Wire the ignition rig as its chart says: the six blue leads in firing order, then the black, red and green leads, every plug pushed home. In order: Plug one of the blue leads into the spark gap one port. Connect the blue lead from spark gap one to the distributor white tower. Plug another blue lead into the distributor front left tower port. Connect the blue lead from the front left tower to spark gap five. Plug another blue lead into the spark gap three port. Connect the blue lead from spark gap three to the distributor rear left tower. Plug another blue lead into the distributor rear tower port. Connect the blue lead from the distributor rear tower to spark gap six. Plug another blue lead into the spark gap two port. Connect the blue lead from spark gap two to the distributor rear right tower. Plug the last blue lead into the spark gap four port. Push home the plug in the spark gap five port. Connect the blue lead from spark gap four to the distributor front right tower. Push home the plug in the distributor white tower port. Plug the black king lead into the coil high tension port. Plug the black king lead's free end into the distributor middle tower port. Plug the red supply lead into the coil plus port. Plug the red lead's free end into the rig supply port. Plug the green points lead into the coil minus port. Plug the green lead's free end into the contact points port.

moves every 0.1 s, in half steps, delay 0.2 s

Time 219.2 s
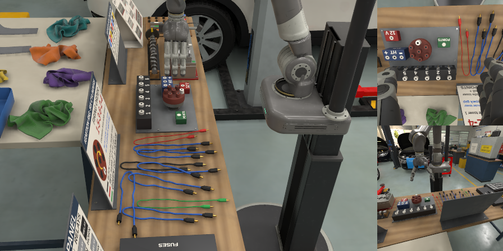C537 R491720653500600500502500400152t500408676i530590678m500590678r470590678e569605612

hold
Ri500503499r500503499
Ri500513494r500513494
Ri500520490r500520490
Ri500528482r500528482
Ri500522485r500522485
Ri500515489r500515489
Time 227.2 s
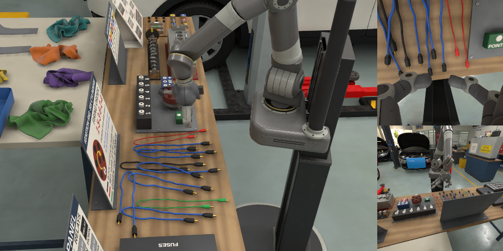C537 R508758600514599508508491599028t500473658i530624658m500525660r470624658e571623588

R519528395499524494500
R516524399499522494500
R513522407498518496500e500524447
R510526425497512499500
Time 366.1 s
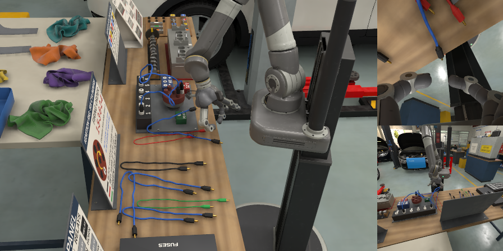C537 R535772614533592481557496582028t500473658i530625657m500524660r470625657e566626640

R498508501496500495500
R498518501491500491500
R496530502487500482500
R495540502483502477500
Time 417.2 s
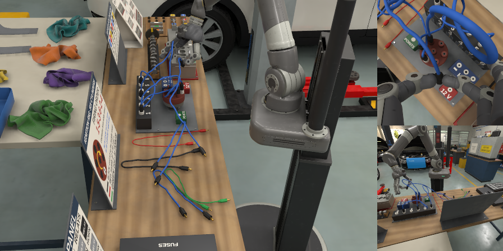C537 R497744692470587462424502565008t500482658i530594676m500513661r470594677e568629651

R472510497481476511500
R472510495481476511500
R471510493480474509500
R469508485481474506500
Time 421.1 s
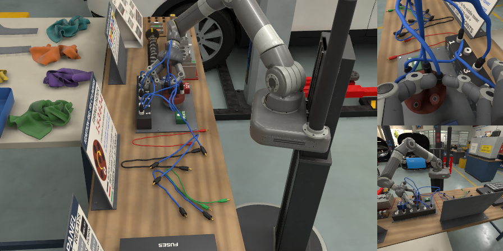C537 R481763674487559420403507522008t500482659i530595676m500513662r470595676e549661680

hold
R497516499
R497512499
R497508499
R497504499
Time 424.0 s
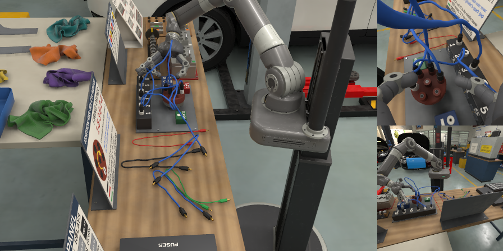C537 R482754680490558419402510519064t500448661i530622659m500535662r470630652e551661681

R516428580
R514444566
R508456547t500503499r500525476
Rr500528472
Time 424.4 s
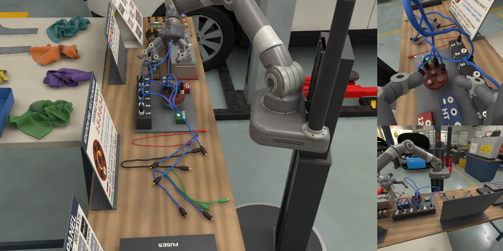C537 R484742693495556418402515516052t500460660i530622659m500535662r470613667e552666685

R512462532r500531469
Rr500533467
R515462528r500534464
Rr500536462
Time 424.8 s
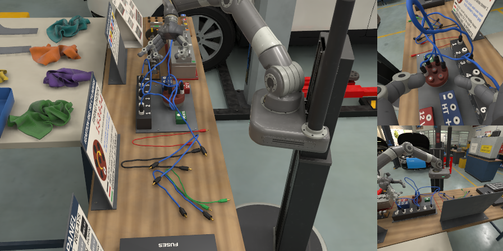C537 R483741695498556417402517513050t500463659i530622659m500535662r470611668e550670686

R518464525r500536461
R515468519r500534464
R514476511r500535462
R511486504r500534462
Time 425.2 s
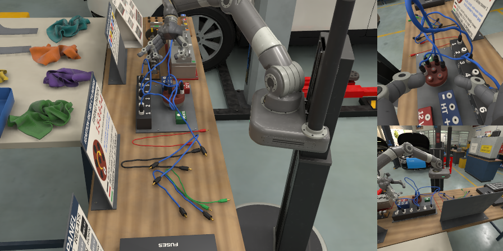C537 R483742695498556417402516513049t500463659i530622659m500535662r470613667e550670687

R507494497r500533462
R500500496
R496510495
R495516494
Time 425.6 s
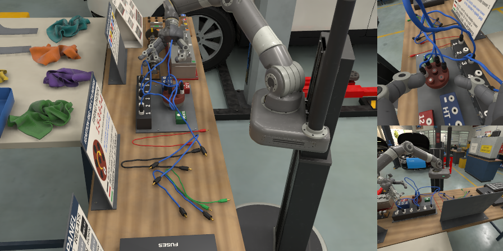C537 R484744692497556417402516515049t500463659i530622659m500535662r470623659e551667685

R496516491r500518476
R497512493r500512483
R498508495i500504496r500509486
R498504496i500505495r500508489
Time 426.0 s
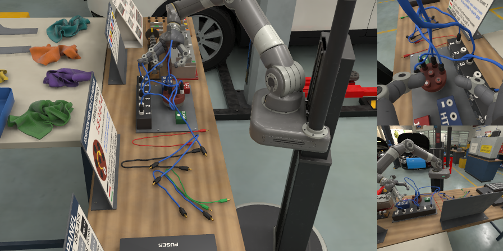C537 R483748689491558419402510519049t500463659i530622660m500535662r470636644e552663683

Ri500506494r500506492
Ri500507493r500503496
Ri500508492r500502497
Ri500498502r500488512
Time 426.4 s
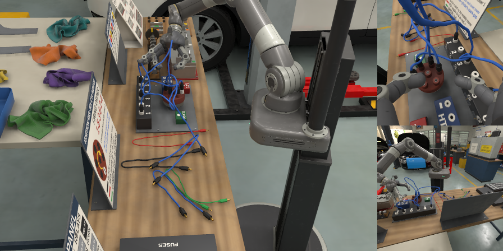C537 R482749688487559420403507521049t500463659i530622660m500535662r470636645e553661682

Ri500489509
Ri500490508r500488512
Ri500490507r500487511
Rr500491507
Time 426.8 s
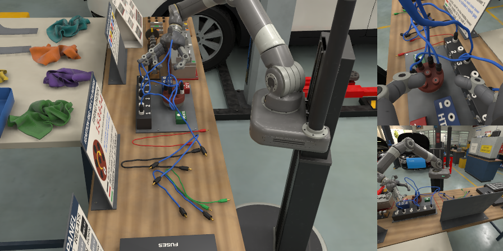C537 R482750688486559421403506521049t500463659i530620662m500535662r470626656e553661682

Ri500501499r500494505
Ri500506496
Ri500506496r500501500
Ri500506496r500498501
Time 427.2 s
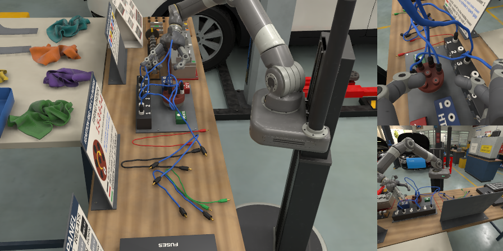C537 R482750688487559421403507521049t500463659i530604673m500535662r470610669e553661682

Rr500497502
Rr500499500
Rr500504497
hold
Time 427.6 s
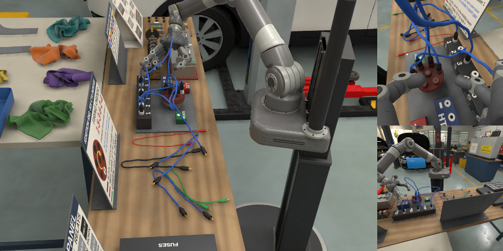C537 R482750688487559421403507521049t500463659i530607671m500535662r470607671e553661682

R503496503
R510488507502502499500r500506496
R522476514504506498500
R535462524506510499500
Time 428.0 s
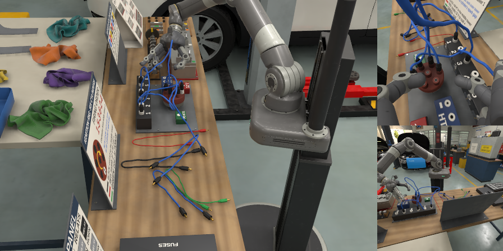C537 R483749688487559420403507522049t500463659i530608670m500535662r470606672e554661682

R543454527508514499500r500503498
R543454522510516498500
R538462511514520496500r500501499
R530470499517524494500r500499500
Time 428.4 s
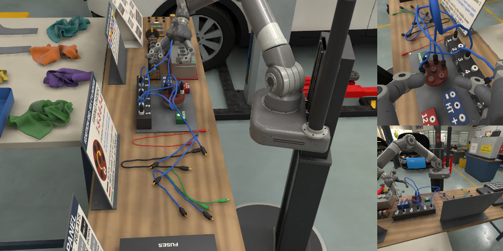C537 R489742693481563424405507529049t500463659i530608670m500535662r470609669e560653679

R525474491521526493500r500498501
R523476488522526490500r500494503
R520476487522528490500r500492504
R520478487521528488500r500492504
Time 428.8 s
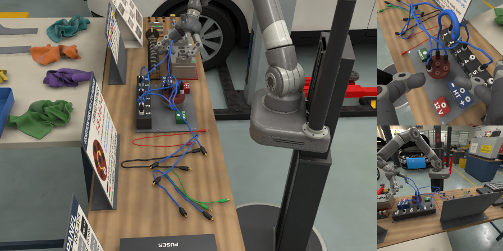C537 R496735694471573437412505546049t500463659i530608670m500535662r470609669e567639667

R523478488520528487500r500492504
R520478487520528487500r500492503
R520478487520528487500r500493503
R519478485519528485500r500494502
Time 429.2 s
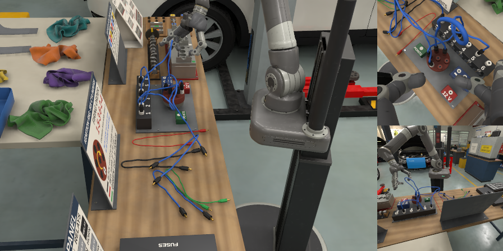C537 R501731691466584457424503565049t500463659i530608670m500535662r470600674e573627649

R517480479517530484500r500494502
R515484469516530482500
R513490457516528482500r500495501
R510496443514528483500r500495501
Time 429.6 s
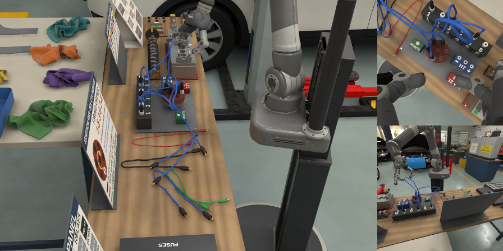C537 R505726688469592477441500581049t500463659i530608670m500535662r470592677e580621633

R508498435512530484500
R507498433512530484500r500495501
R508498435512530482500r500495500
R508500435509532481500
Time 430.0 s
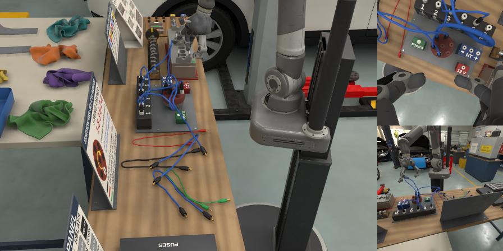C537 R508725677477597493461497592049t500463659i530608670m500535662r470586678e588618618

R506500436507532481500r500495500
R505500434506530480500r500494500
R505500434506530480500r500494500
R505502434504532480500r500494500
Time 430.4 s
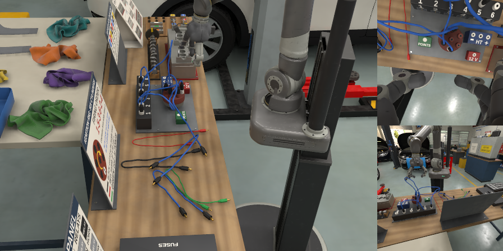C537 R510725663490599505484493598049t500463659i530608670m500535662r470580678e593617610

R504506430503532483500r500494500
R499516424504528489500r500494500
R495526415505526498500r500494500
R491534407508524503500
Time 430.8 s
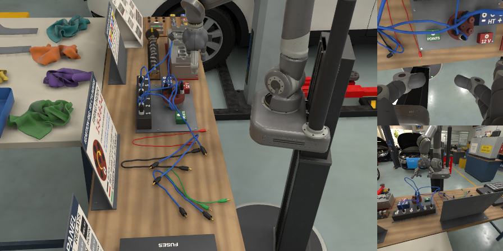C537 R512726648506599510507490599049t500463659i530608670m500535662r470573678e592617609

R489540402508522507500
R486542401509520509500
R488544409509520509500
R485548423508518507500
